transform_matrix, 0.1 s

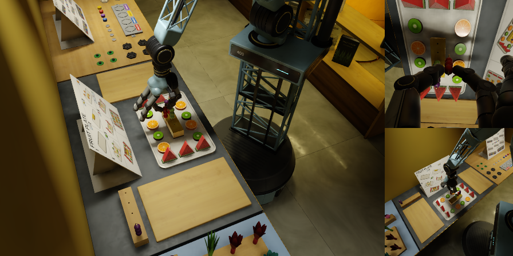R 561 -166 175, 0 0 -100, 87 -49 0, 15, tips 0 -21 176, 30 106 170, 0 17 178, -30 114 166. Base. Camera 1249 510 1129, -52 -41 -75, -62 79 0
matrix: 0.491 0.871 0.001 0.561 0.871 -0.491 0.001 -0.166 0.001 0.000 -1.000 0.175; gripper: 0.015; thumb: 0.000 -0.021 0.176; index: 0.030 0.106 0.170; middle: 0.000 0.017 0.178; ring: -0.030 0.114 0.166
base: 0.000 0.000 0.000

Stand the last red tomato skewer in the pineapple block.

matrix: 0.491 0.871 -0.012 0.550 0.871 -0.491 -0.004 -0.160 -0.009 -0.009 -1.000 0.174; gripper: 0.000; thumb: 0.000 -0.015 0.174; middle: 0.000 0.010 0.176
